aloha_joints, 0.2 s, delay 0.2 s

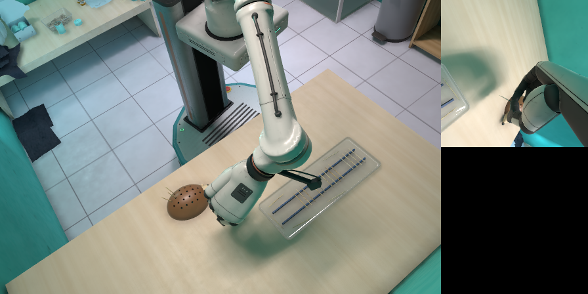R joints 37 48 70 -62 81 31, 500 -486 97, -49 16 -86, 7 -97 -22, 0, tips 24 58 155, 27 74 157, 9 62 99, -14 58 88, -30 57 80. Torso joints 520. Base. Camera 821 -728 954, -44 34 -83, 73 68 -11
[0.638, 0.838, 1.220, -1.077, 1.406, 0.541, 0.00, 0.024, 0.058, 0.155, 0.027, 0.074, 0.157, 0.009, 0.062, 0.099, -0.014, 0.058, 0.088, -0.030, 0.057, 0.080, 0.520, 0.000, 0.000, 0.000]

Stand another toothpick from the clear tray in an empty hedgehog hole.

[0.682, 0.979, 1.019, -1.275, 1.629, 0.179, 0.00, 0.025, 0.061, 0.152, 0.027, 0.071, 0.155, 0.009, 0.062, 0.100, -0.015, 0.058, 0.089, -0.029, 0.057, 0.080, 0.520, 0.000, 0.000, 0.000]
